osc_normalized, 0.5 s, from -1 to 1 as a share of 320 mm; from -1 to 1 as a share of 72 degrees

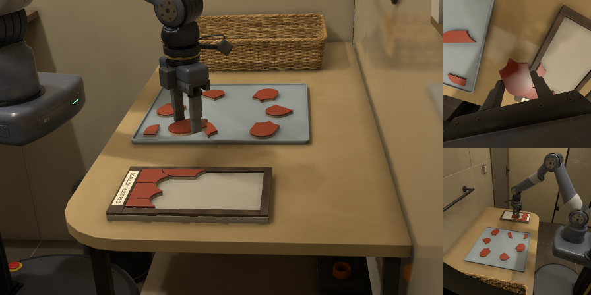R 531 -74 901, -1 1 -100, 79 -62 -1, 55. Base. Camera 971 -1103 1355, -31 85 -42, 95 32 -5

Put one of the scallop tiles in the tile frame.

[0.080, -0.402, -0.071, 0.002, -0.002, -0.424, 0.19, 0.000, 0.000, 0.000]
